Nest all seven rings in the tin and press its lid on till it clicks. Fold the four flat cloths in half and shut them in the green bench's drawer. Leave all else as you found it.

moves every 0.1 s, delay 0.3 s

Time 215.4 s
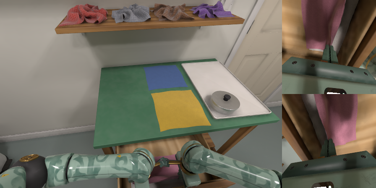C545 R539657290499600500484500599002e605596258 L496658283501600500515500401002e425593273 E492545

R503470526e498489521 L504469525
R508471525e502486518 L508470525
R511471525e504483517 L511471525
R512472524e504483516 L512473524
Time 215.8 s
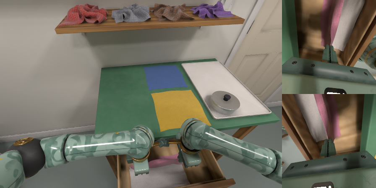C545 R538642301499600500484500599002e604592269 L496644294501600500515499401002e425584281 E492545

R513482519 L514482519
R515492515 L515492514
R517497513 L516497512
R517498512 L517498512e521500500
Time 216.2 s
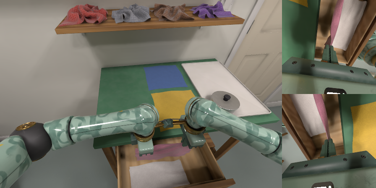C545 R542630312500600500484500599002e605585276 L500632305500600499515499401002e430576287 E492545

R516498511 L517498512
R516498511 L516498510
R511502507 L511501507501500500500
R506505503 L506504504
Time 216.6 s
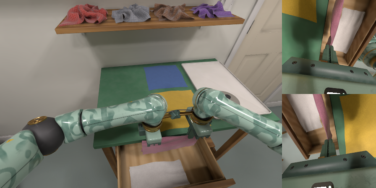C545 R549628318499600500484500599002e608582276 L507630312500600499516499401002e438574288 E492545

R504506502501500499500 L503506502
R503506502 L503506501
R503506501 L504506501
R503507501 L504507501
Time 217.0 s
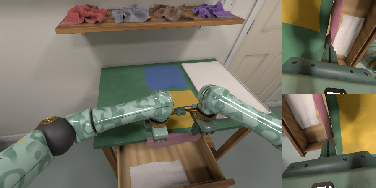C545 R554629321499600500484500599002e610581275 L511630315500600500516500401002e445574288 E492545

R502510500 L502510500
R500513499 L501514499
R500515499 L500515499
R501516498e496511492 L500516498
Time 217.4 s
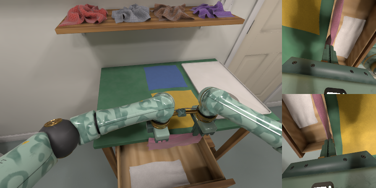C545 R556632322500600500484500599002e610582274 L513633316500600500516500401002e447575287 E492545

R501519494 L501520494
R501522490 L501522491
R502520487 L502520487
R502515486 L502515486
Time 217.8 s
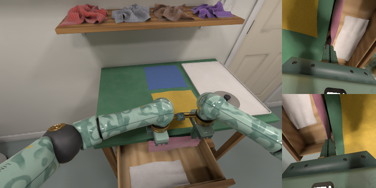C545 R556638322500600500484500599002e608586271 L513640315500600500516500401002e448578285 E492545

R502512485 L502513485
R502512485 L502512485
R502513484 L502513484
R502514483 L502514483
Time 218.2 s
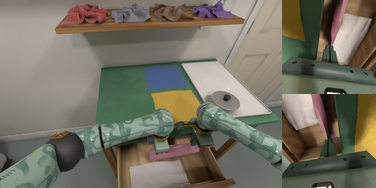C545 R557647317500600500484500599002e609589266 L514648310500600500515500401002e449583282 E492545

R503515482 L503515482
R503515483 L503514483
R502514483 L503514483
R502513483 L502513483
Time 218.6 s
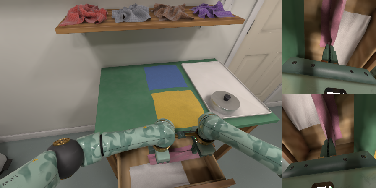C545 R557652311500600500484500599002e611590261 L515654304500600500515500401002e448587279 E492545

R503512483 L502513483
R503512484 L502512485
R501507490 L502507490
R500502496
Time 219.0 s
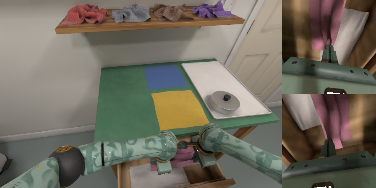C545 R559659303500600501484500599002e612590255 L516661296500600500515500401002e449590276 E492545

hold
hold
R501501496 L500501496
R501502492500500500510 L501502492500500500510
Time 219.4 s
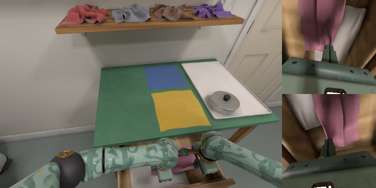C545 R559662299500600500485500599002e613590253 L517664292500600500515500401002e449592274 E492545

R501501492500500500507 L501502491500499500507
R501500494500500500504e501500494 L501500493500500500503
R501499495 L501499495
R500499495 L501499495500500500500
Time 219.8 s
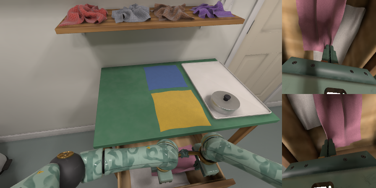C545 R560663297500600500485500599002e614590251 L517664291500600500515500401002e449593273 E492545

R501498493 L501498493
R501497491 L500497492
R501497490 L501497490
R501496490 L501496490
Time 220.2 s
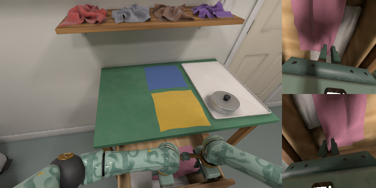C545 R560663295500600500485500599013e615590250 L518665288500600500515500401014e449594273 E492545

R501490491 L501490492
R501483495 L500483495
R499479505 L499479505
R497479516 L497479515
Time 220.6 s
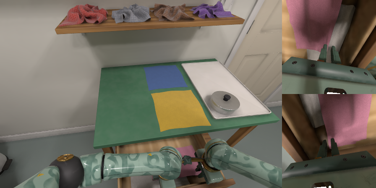C545 R561662291500600500485500599013e617588248 L518663284500600500516500401014e449594272 E492545

R494487525 L494487524
R491495528 L491495529
R493499519 L494499519
L498500506
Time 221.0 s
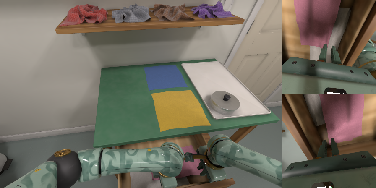C545 R561655291500600500485500599013e618585251 L518656285500600500516500401014e447591275 E492545

L500500500
hold
R500501501500500500495
R502507505
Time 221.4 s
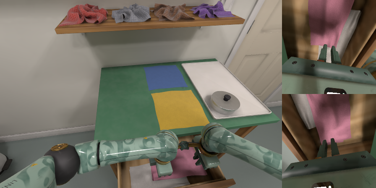C545 R558652301500600500485500599013e615588256 L516654294500600500516500401014e446589277 E492545

R503514510500500500493
R504517512
R504517512
R503518508
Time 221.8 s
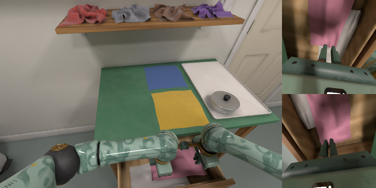C545 R558654301500600500485500599007e614588256 L515654294500600500516500401014e446589277 E492545

R502519505
R501514501
R500508500
R500505500
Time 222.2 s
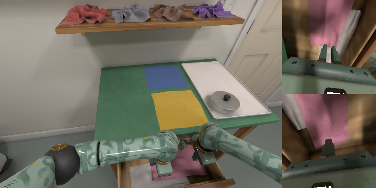C545 R560662306500600500484500599000e611591257 L515654294500600500516500401014e446589277 E492545

R500504500e498504496
R500502500
R500501499
hold
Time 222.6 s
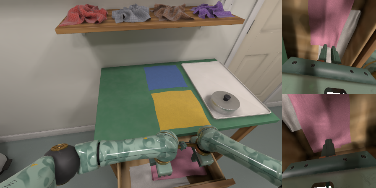C545 R560666307500600500484500599000e609593256 L515654294500600500516500401014e446589277 E492545

hold
R500500500
R500502500
R500501498
R501500495
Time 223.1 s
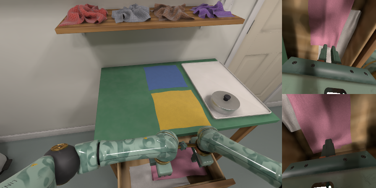C545 R560667307500600500484500599000e609594255 L515654294500600500516500401014e446589277 E492545

R502500494
R501500495
R501499495
R501499495
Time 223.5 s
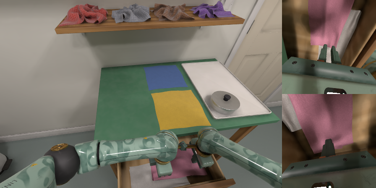C545 R560668305500600500484500599000e609594255 L515654294500600500516500401014e446589277 E492545

R502500495
R502500495
hold
hold
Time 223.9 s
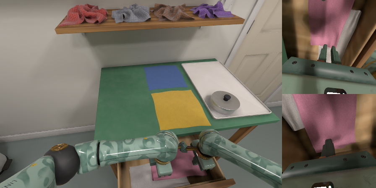C545 R561668303500600500484500599000e610593253 L515654294500600500516500401014e446589277 E492545

hold
R499501499
hold
R499501497
R500501496
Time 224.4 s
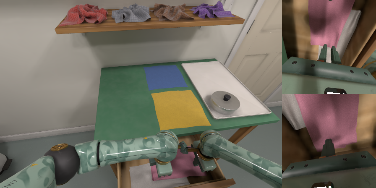C545 R561668302500600500484500599000e611593253 L515654294500600500516500401014e446589277 E492545

R501501495
R501501495
R501501494
R501501494
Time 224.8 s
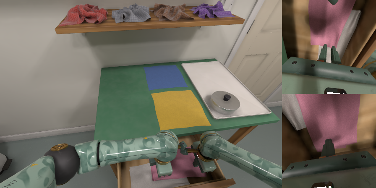C545 R561668301500600500484500599000e611593252 L515654294500600500516500401014e446589277 E492545

R501501494
R501501495
hold
R501501498
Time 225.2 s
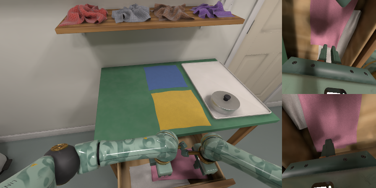C545 R561668299500600500484500599000e612592251 L515654294500600500516500401014e446589277 E492545

hold
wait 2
R499493502
R497486506501500500500
R496488514507499499500
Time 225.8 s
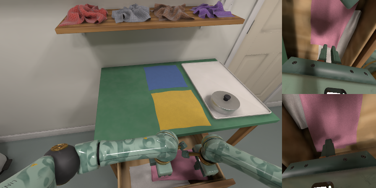C545 R562668299500600500484500599000e613592251 L515654294500600500516500401014e446589277 E492545

R496493521513499498500
R496495524517499497500
R497496524518499497500
R496500522517499497500
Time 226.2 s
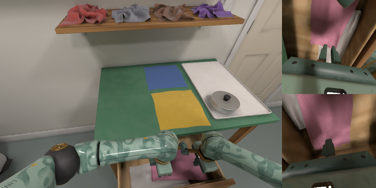C545 R560664303501600507484493598000e613591252 L515654294500600500516500401014e446589277 E492545

R495503519517499497500
R494504518517498498500
R494504516516498498500
R496505510511499499500
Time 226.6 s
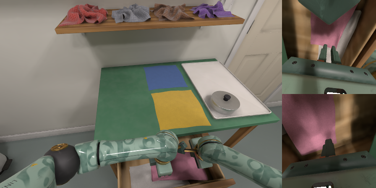C545 R559663313505595532482470594000e611593250 L515654294500600500516500401014e446589277 E492545

R499506504505499500500
R500506501
R500506501
R500504498499500500500
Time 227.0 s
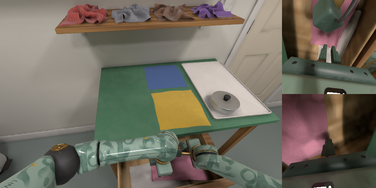C545 R557665319506587549479453586000e608597247 L515654294500600500516500401014e446589277 E492545

R501503496497501500500
R502503494496501501500
R503503493496500501500
R503503493495500500500
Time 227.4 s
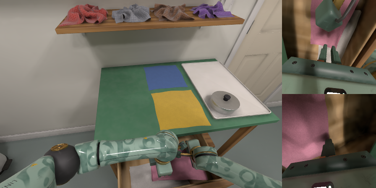C545 R557666319506587549479453586000e608597247 L515654294500600500516500401014e446589278 E492545

R502503493495501500500
R502503493495501500500
R502503493495501500500
R503503493495500500500
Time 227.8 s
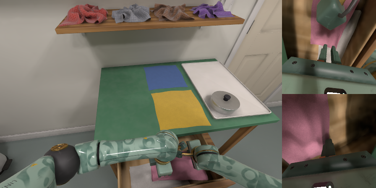C545 R558667317505589545480457588000e609596248 L515654294500600500516500401014e446589278 E492545

R502503493496500500500
R502503495497500500500
hold
hold
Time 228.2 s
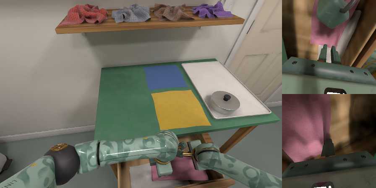C545 R558667314505592539481462591000e609595248 L515654294500600500516500401014e446589277 E492545

R501500497497500499500
R501497495495501499500
R501497492492501499500
R502499488490501499500
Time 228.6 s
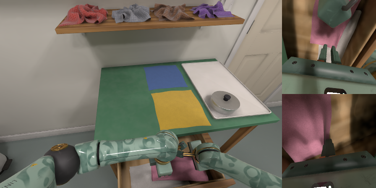C545 R559667314505592538481464591000e610595248 L515654294500600500516500401014e446589277 E492545

R503500487489501498500
R503500487489501498500
R502501487489502499500
R502501486489502499500
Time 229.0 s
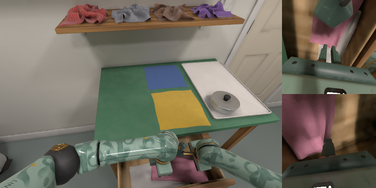C545 R559666310507596528482474595000e610595249 L515654294500600500516500401014e446589277 E492545

R502500486489501499500
R502500487489501499500
R502500487488501498500
R502499486487502498500
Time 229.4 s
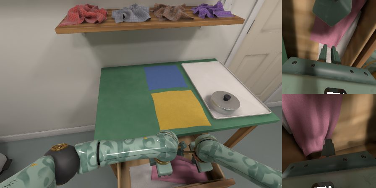C545 R560667304509599510483492598000e609595251 L515654294500600500516500401014e446589277 E492545

R502498486488502498500e495503505
R502499487488501498500e495503505
R502498487488501498500e495502507
R502496487489501498500
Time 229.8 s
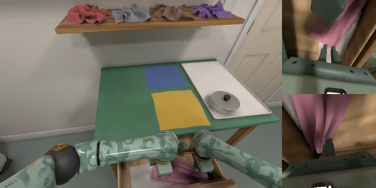C545 R561666298512599492486510598000e607595254 L515654294500600500516500401014e446589277 E492545

R500488489495501500500
R498480494503500503500
R494478503509499505500
R489480512512499507500
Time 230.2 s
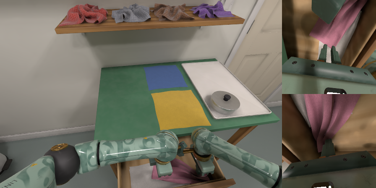C545 R562665293514596476487526596000e606596256 L515654294500600500516500401014e446589277 E492545

R487481517513499508500
R487482518513499508500
R491488511509500505500
R496494505
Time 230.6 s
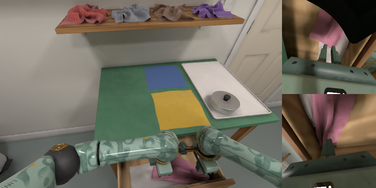C545 R559656295506599490485511598000e611592255 L515654294500600500516500401014e446589277 E492545

R498497503
R498497503
hold
hold
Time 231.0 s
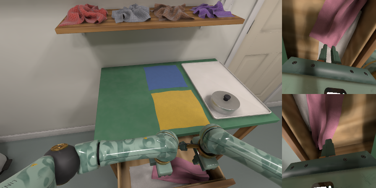C545 R556652300500600501484499599000e612591253 L515654294500600500516500401014e446589277 E492545

hold
R502505496496503497500
R505510492492507494500
R506512491490508493500
R506512491490508493500
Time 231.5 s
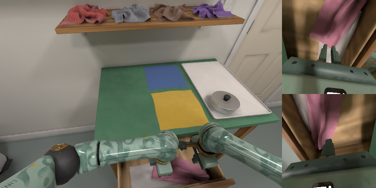C545 R555651300500600500484500599000e612591254 L515654294500600500516500401014e446589277 E492545

R506511492491508493500
R505512492491508493500e489508506
R504517494491506495500e486509504
R501521495491503497500e486510504
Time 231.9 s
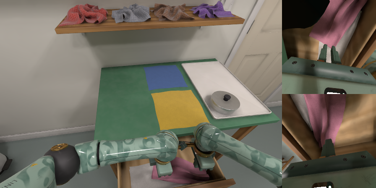C545 R558656297509599487496514599000e609593257 L515654294500600500516500401014e446589277 E492545

R500516498
R500509500499500500500
R500506500
R500506500
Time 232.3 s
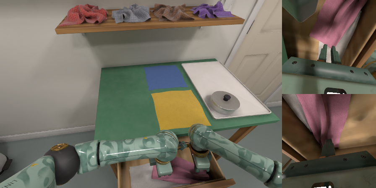C545 R559663294514595472506527596000e603597260 L515654294500600500516500401014e446589277 E492545

R500504503503498501500
R500501506506496502500
R501502507508496502500
R500502508508496502500
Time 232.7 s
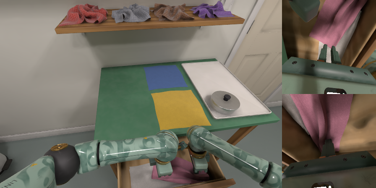C545 R559667294514595471506528596000e601598260 L515654294500600500516500401014e446589277 E492545

R500501509508494502500
R500501510509493502500
R500501510510493502500
R500501509510493502500
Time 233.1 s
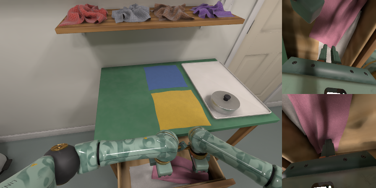C545 R559667297513597482499519598000e603598257 L515654294500600500516500401014e446589278 E492545

R500501510510493502500
R499501510510493501500
R499501511510492501500
R499501510510492501500
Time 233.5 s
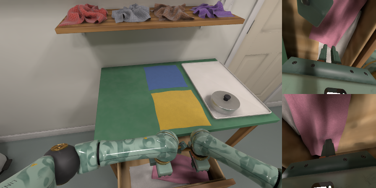C545 R559667301511599496489505599000e605597255 L515654294500600500516500401014e446589277 E492545

R499500510510492501500
R498500511510492500500
R498500511511492500500
R498500510510492501500
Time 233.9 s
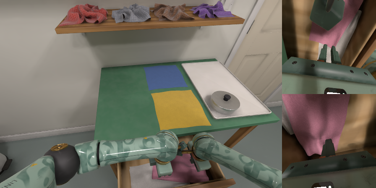C545 R559667306509599511478491597000e607596253 L515654294500600500516500401014e446589278 E492545

R499501506506495501500
hold
R500501500501500500500
hold
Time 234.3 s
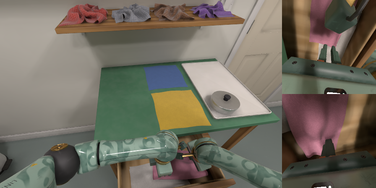C545 R558667310506596527466477591000e609594251 L515654294500600500516500401014e446589277 E492545

hold
R500495499498501500500
R500488498496503499500
R502486498495505499500
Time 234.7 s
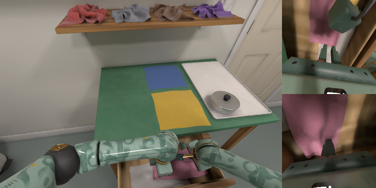C545 R558667311505596529465474590000e610594251 L515654294500600500516500401014e446589277 E492545

R503488498493506498500
R504490498493506497500
R504491498493506497523
R505494497494506498500
